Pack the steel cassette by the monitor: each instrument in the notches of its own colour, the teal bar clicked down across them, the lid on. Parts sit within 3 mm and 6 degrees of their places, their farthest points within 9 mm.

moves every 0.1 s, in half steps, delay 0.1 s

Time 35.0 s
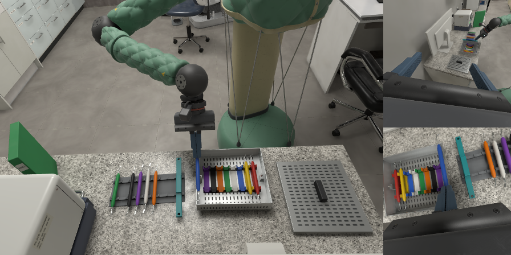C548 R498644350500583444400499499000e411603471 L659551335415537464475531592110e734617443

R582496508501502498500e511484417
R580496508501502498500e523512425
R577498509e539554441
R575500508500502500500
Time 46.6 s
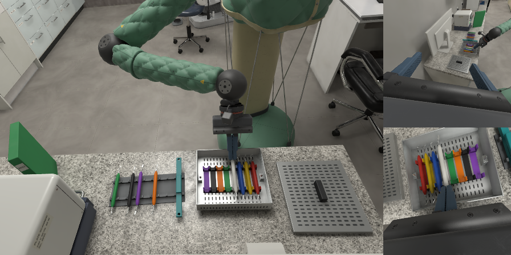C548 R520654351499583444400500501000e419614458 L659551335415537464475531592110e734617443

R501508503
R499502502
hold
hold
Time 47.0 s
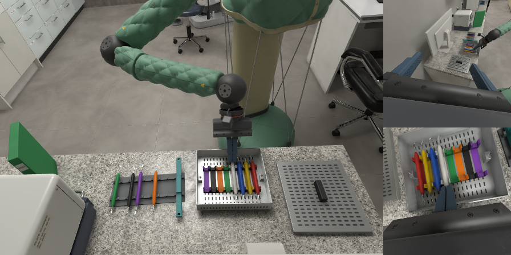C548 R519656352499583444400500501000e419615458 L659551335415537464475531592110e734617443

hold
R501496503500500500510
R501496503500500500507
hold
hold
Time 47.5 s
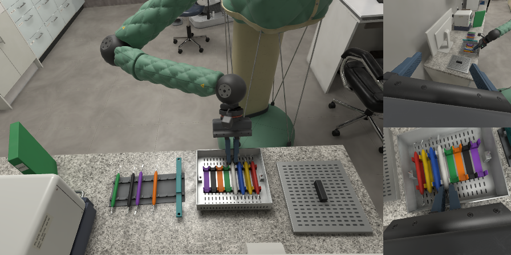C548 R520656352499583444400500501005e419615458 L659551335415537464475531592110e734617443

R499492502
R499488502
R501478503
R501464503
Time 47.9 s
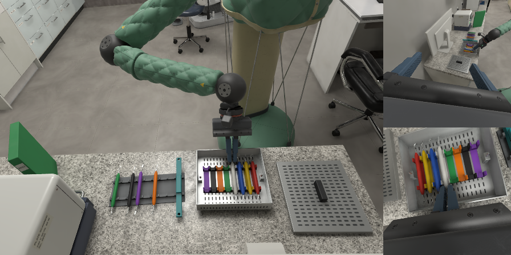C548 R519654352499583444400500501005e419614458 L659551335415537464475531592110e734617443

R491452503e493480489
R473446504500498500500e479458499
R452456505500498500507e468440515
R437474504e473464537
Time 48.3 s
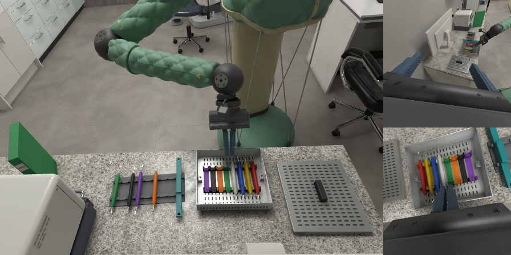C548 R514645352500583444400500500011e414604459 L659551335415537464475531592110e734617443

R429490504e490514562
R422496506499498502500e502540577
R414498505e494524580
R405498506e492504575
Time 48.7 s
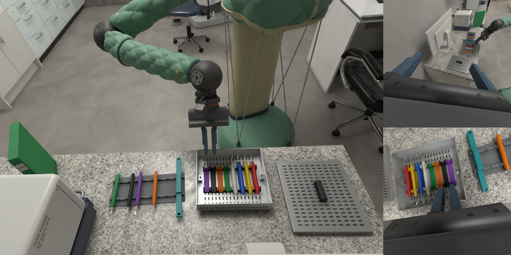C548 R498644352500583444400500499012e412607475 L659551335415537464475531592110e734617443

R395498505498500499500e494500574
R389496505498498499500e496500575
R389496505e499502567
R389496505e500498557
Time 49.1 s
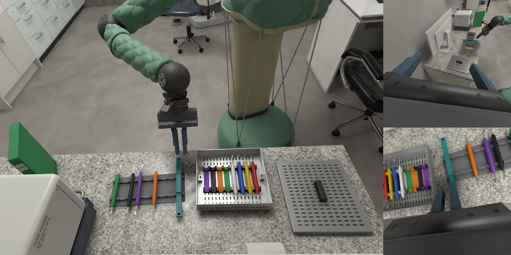C548 R476644353502582443400501498012e411608493 L659551336415537464474531592110e734617443

R387496504499500502500e502498551
R387496504499498502500e502498545
R389496505e501496536
R387498504e501494530
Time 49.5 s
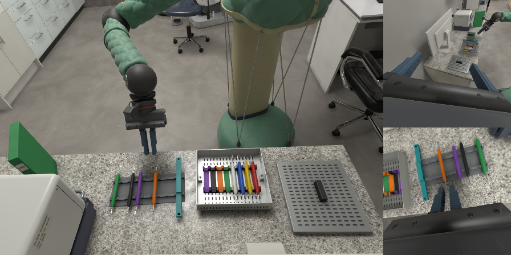C548 R453644354502582443400500497012e412608505 L659551335415537464475531592110e734617443

R390502501499498502500e499492521
R403510495
R431522485
R458528480
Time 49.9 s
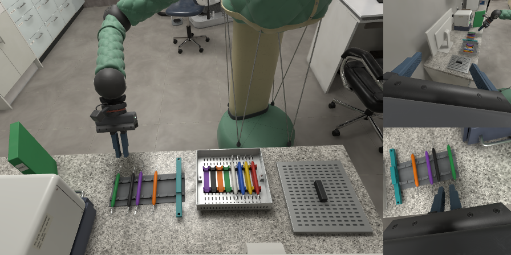C548 R433647352502582443400500496012e412607508 L659551336415537464475531592110e734617443

R484524484
R497512491
R501502498
hold
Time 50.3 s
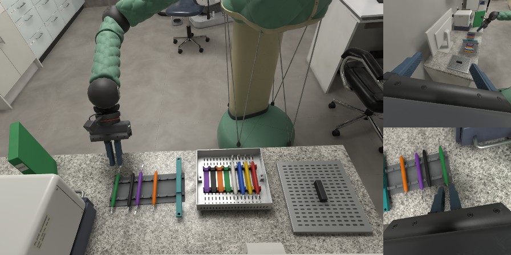C548 R431651349502582443400500496012e411607506 L659551335415537464475531592110e734617443

hold
hold
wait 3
R504496501
hold
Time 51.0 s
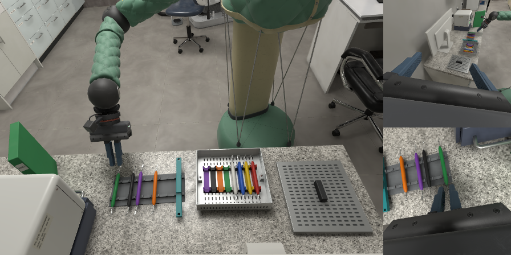C548 R431651349502582443400499496012e411607506 L659551335415537464475531592110e734617443

hold
hold
R501508496
R502520488
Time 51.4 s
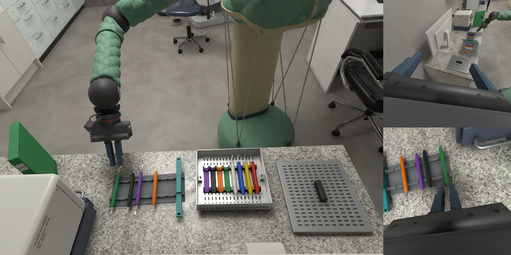C548 R431651349502582443400499496012e411607506 L659551335415537464475531592110e734617443

R501522485
R502516488
R503510492
hold
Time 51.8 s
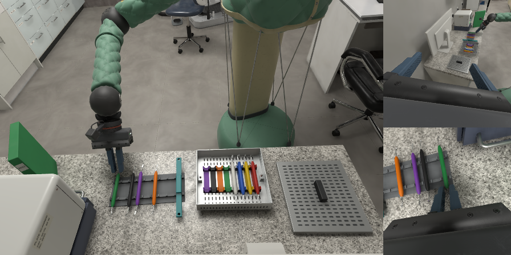C548 R431656346502582443400500496012e411607503 L659551335415537464475531592110e734617443

R500496500
R501496503500500500488
hold
hold
hold
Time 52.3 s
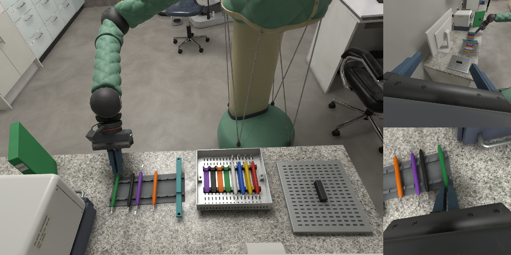C548 R431656346502582443400500496001e411607502 L659551335415537464475531592110e734617443

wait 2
R501482503
R501466503
R512446502
R528434503
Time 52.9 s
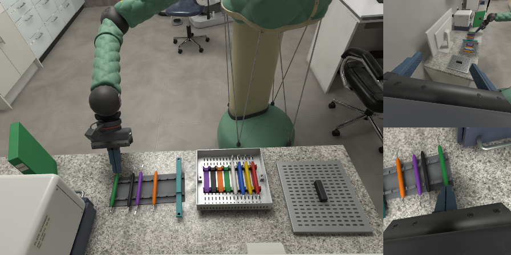C548 R431652346502582443400500496000e410606502 L659551335415537464475531592110e734617443

R565446507498502499500
R598470510
R616488511500502500500e499506464
R619494510500502500500e500504456
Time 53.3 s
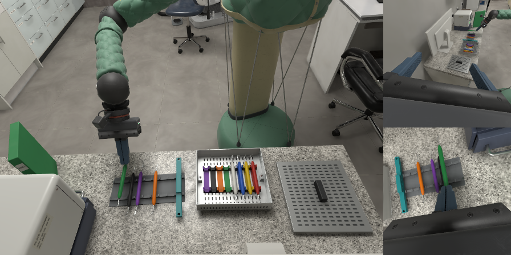C548 R446644347501582443400500497000e410605499 L659551336415537464475531592110e734617443

R621498511e498500449
R621496511501502498500e496494442
R620496513e497494434
R620494513e498490425
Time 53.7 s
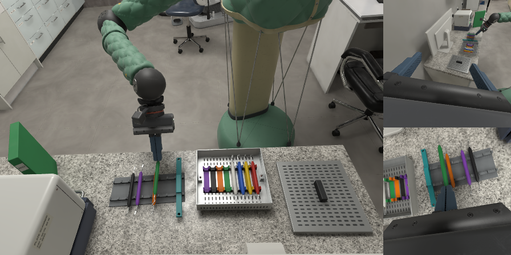C548 R471644349501582443400500499000e410606489 L659551335415537464475531592110e734617443

R620496513500502500500e501490416
R616496511e503486408
R614496511e503480402
R609496509e498450387
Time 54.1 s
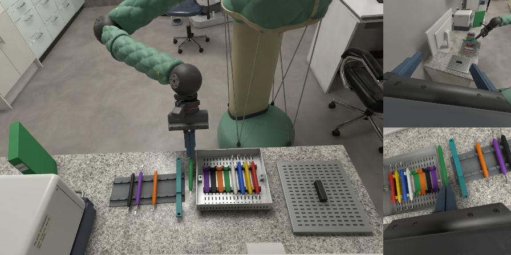C548 R495644350499582443400500500000e410603473 L659551335415537464475531592110e734617443

R592500510e503456398
R573502508500502500500
R550508508
R528508505
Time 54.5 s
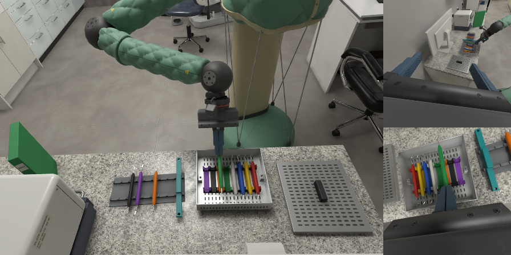C548 R513645352499582443400499502000e412600458 L659551335415537464475531592110e734617443

R509504505
R503500503
hold
hold
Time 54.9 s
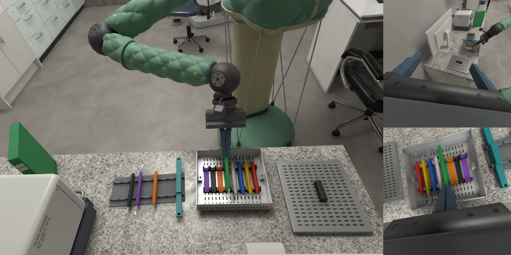C548 R515646352499582443400500501000e413602457 L659551336415537464475531592110e734617443

hold
hold
R499496504
hold
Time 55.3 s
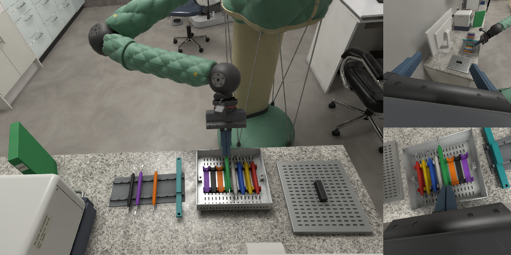C548 R515646352499582443400500501000e413602457 L659551335415537464475531592110e734617443

R499496504
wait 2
R499510502
R499524502
R501532503
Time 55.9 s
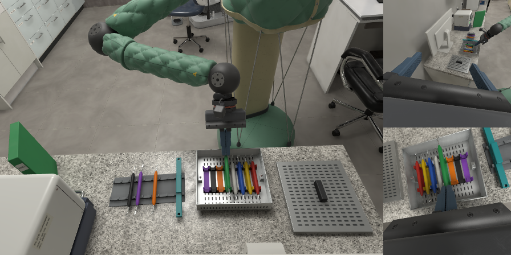C548 R514648352499582443400500501000e413603458 L659551335415537464475531592110e734617443

R501530503498500499500e513532506
R501524503e513528506
R501516504e509522503
R501508504500500500500e507514498
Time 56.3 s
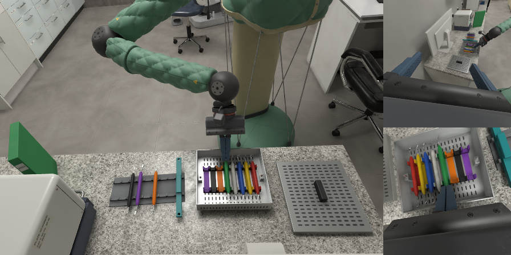C548 R514654352499582443400500501000e414606460 L659551335415537464475531592110e734617443

Re507514498
R499498502
hold
hold
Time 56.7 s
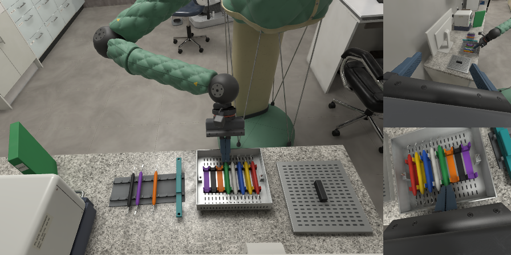C548 R514656352499582443400500501000e415607460 L659551335415537464475531592110e734617443

hold
R501496503500500500510
R501496503500500500507
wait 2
R499494504
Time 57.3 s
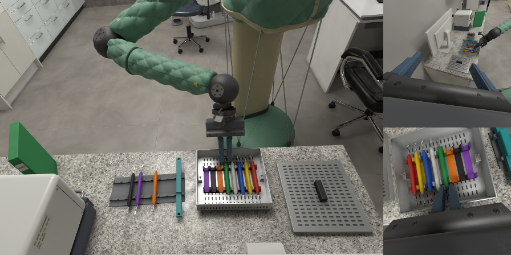C548 R515656352500582443400500501005e415607460 L659551335415537464475531592110e734617443

R499488504
R501478503
R501464503
R489454503
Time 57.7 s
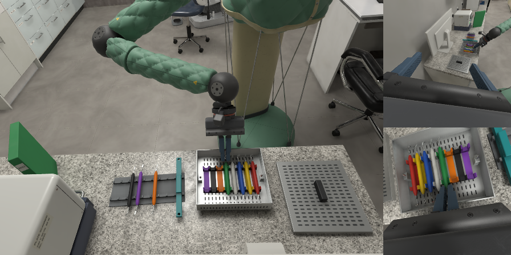C548 R515653352500582443400500501005e414605459 L659551335415537464475531592110e734617443

R472448503500498500500e479450499
R454456506500498500507e479464525
R439472507500498500500e490508556
R430490506500498500500e506556578
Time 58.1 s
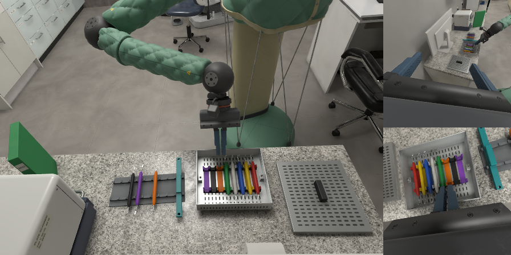C548 R508644352500582443400500500012e409598466 L659551335415537464475531592110e734617443

R420498507500498500500e512562584
R405498506e506536584
R394498507499498502500e498512582
R388496507499496502500e498502575
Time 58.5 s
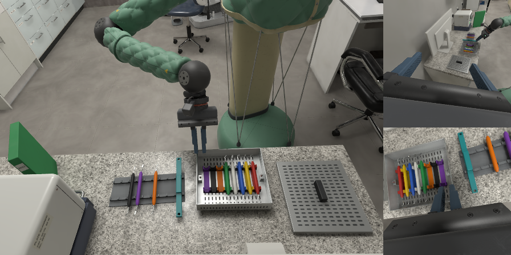C548 R490644353501582443400501499012e411607485 L659551335415537464475531592110e734617443

R391498506e499500565
R391502504500498500500e501498555
R406512496e492480531
R435524487499498502500e487470502
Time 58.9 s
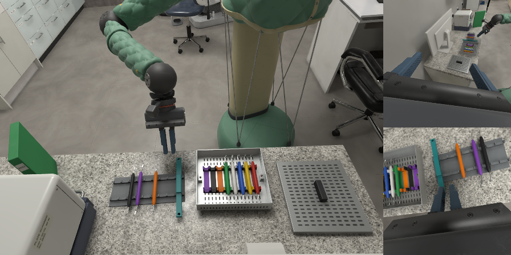C548 R468645354503583444400501496012e411607499 L659551336415537464474531592110e734617443

R462530481e489476482
R484524484e497492478
R496512492e500500481
hold
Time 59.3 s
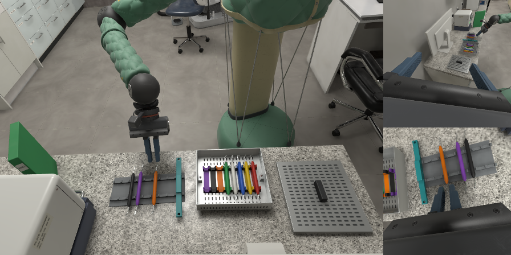C548 R460651350503582444400500495012e410604498 L659551335415537464475531592110e734617443

R501498503
hold
hold
hold
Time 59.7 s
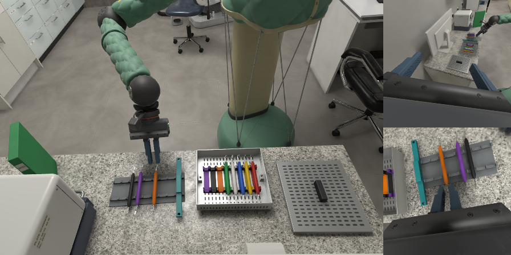C548 R460651350502582443400500496012e410604498 L659551335415537464475531592110e734617443

hold
R504494501
hold
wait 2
R502508494
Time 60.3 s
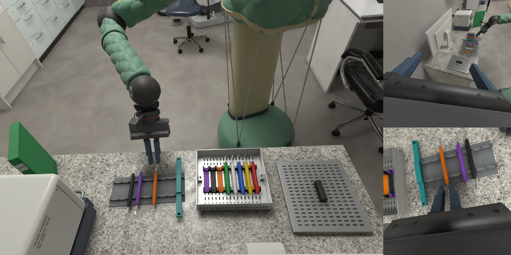C548 R461651350502582443400500496012e409604497 L659551335415537464475531592110e734617443

R502520488
R501522485
R502516488500500500500
R503510492
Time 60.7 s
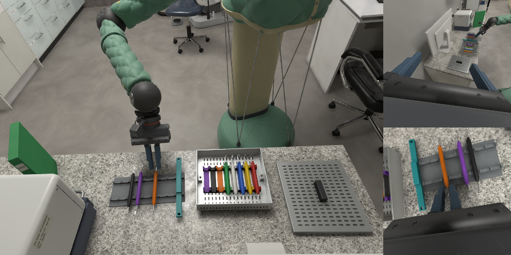C548 R461655347503583444400500496012e409604494 L659551335415537464475531592110e734617443

hold
hold
R501496503500500500488
hold
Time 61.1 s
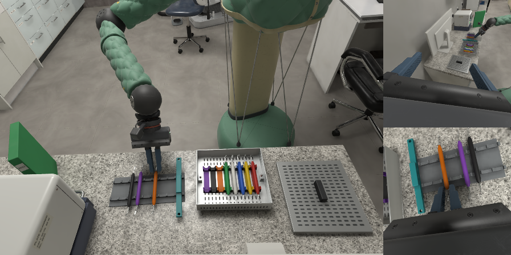C548 R461656346502583444400500496012e409604493 L659551335415537464475531592110e734617443

hold
hold
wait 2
R501484503
R503468503
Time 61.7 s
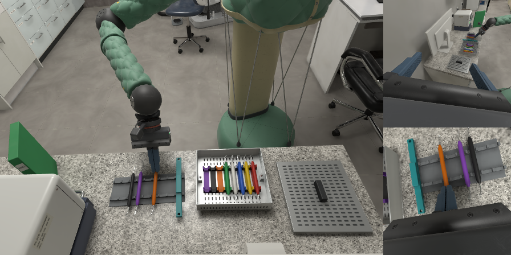C548 R461656346503583444400500496000e409604493 L659551335415537464475531592110e734617443

R511446504500502500500
R530434506
R566446510500502500500e497490459
R599470512500504500500
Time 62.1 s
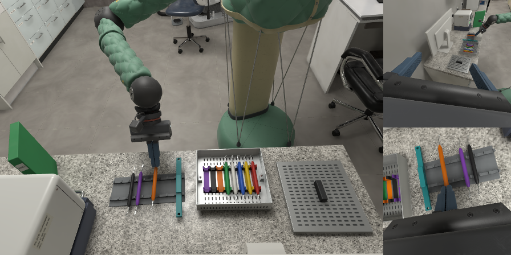C548 R465646347502583444400500497000e408602490 L659551335415537464475531592110e734617443

R618488514
R620494515500504500500
R617496516e501480410
R611496516500502500500
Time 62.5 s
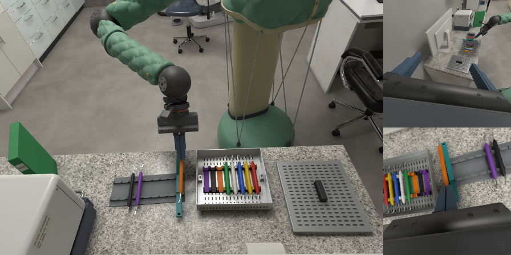C548 R488644349500583444400500500000e408599476 L659551335415537464475531592110e734617443

R598498516500502500500
R582502513e515500423
R558506509e517518449
R534508507e516522472
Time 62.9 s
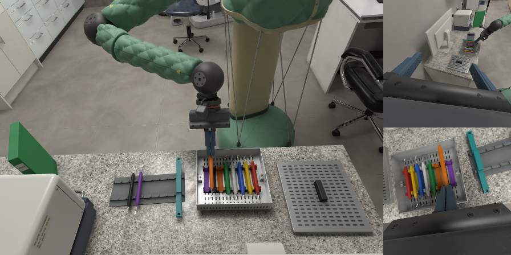C548 R507645351499583444400499501000e410598462 L659551335415537464475531592110e734617443

R513504504e509514486
R505502504e507512492
Re504508493
hold
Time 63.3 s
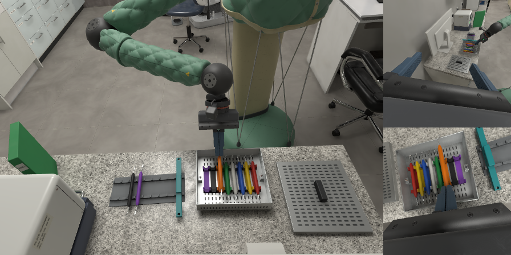C548 R510646351499583444400500501000e411599461 L659551336415537464475531592110e734617443

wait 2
R499496504
R498496506
hold
R499496504
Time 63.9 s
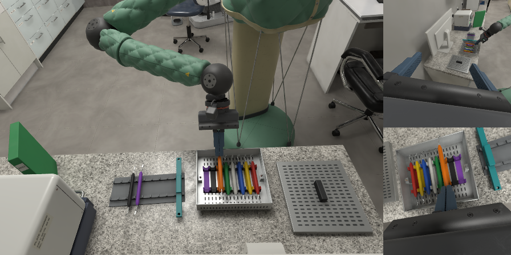C548 R510647352499583444400500501000e411599461 L659551335415537464475531592110e734617443

hold
hold
R501510503
R501526503
R499534502
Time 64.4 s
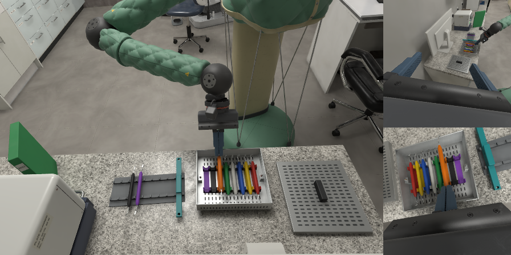C548 R510648352499583444400500501000e411600461 L659551335415537464475531592110e734617443

R499530502498500499500
R501522504
R501516504
R501506503
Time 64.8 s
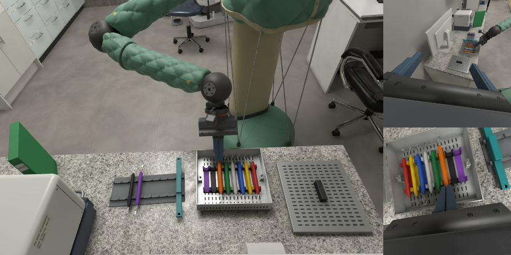C548 R509655352500583444400500501000e412603463 L659551335415537464475531592110e734617443

R499502502e508516496
hold
hold
R501496503
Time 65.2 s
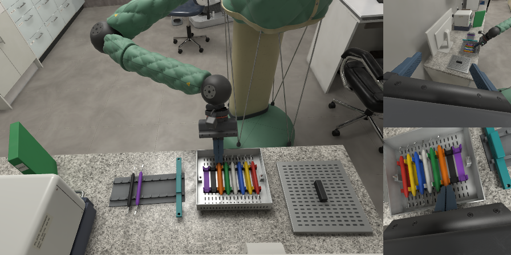C548 R509656352500583444400500501000e412604463 L659551335415537464475531592110e734617443

hold
R501496503500500500510
R499496502500500500507
hold
hold
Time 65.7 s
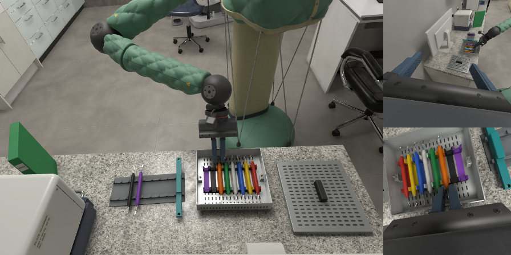C548 R509656352500583444400500501005e412604463 L659551335415537464475531592110e734617443

R501496504
R501490504
R501482503
R501470503
R497460503e497486489
